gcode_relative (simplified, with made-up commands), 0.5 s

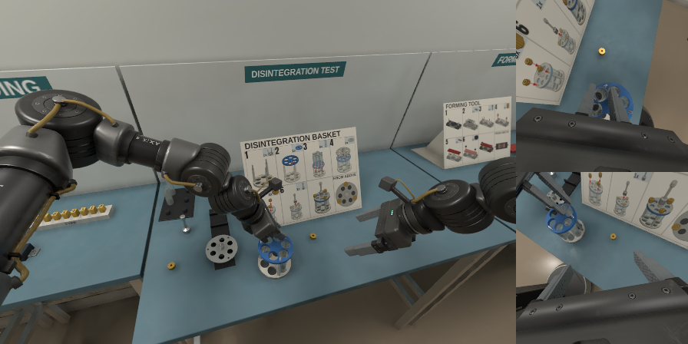R 495 -211 146, 28 55 -79, 89 -46 0, 110. L 512 -17 111, 24 -52 -82, -91 -41 -1, 24. Base. Camera 137 7 585, 80 7 -59, 9 -100 0

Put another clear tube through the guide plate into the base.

T2 G91 G1 X-0.7 Y-0.2 Z-4.9 A0.0 B0.0 C0.0 S0.0
